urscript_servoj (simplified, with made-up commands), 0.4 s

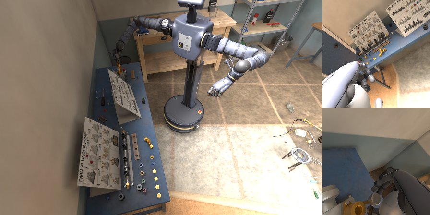R joints 61 85 -79 99 50 -87 116, 410 -603 961, -1 0 -100, -9 -100 0, 30, tips 15 24 124, 23 70 126, 6 70 125, -10 41 66, -21 39 60. L joints 110 100 -93 109 104 -71 -19, 419 460 1154, 0 0 -100, -88 48 0, 23, tips 17 -21 106, 16 -73 108, 6 -44 74, -10 -40 66, -21 -39 60. Torso joints 772. Base. Camera 1127 666 1860, -46 -44 -77, -66 75 -4
right: servoj([1.0660, 1.4835, -1.3853, 1.7253, 0.8727, -1.5238, 2.0173])
right: rq_move(174)
right: set_thumb([0.015, 0.024, 0.124])
right: set_index([0.023, 0.070, 0.126])
right: set_middle([0.006, 0.070, 0.125])
right: set_ring([-0.010, 0.041, 0.066])
right: set_little([-0.021, 0.039, 0.060])
left: servoj([1.9171, 1.7370, -1.6255, 1.8977, 1.8183, -1.2447, -0.3321])
left: rq_move(194)
left: set_thumb([0.017, -0.021, 0.106])
left: set_index([0.016, -0.073, 0.108])
left: set_middle([0.006, -0.044, 0.074])
left: set_ring([-0.010, -0.040, 0.066])
left: set_little([-0.021, -0.039, 0.060])
set_torso([0.772])
set_base([0.000, 0.000, 0.0000])

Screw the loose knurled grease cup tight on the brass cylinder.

right: servoj([1.0104, 1.7077, -1.4427, 1.8409, 0.8147, -0.9089, 1.4217])
right: rq_move(175)
right: set_thumb([0.015, 0.025, 0.124])
right: set_index([0.023, 0.069, 0.126])
right: set_little([-0.021, 0.039, 0.059])
set_base([0.000, 0.000, 0.0003])
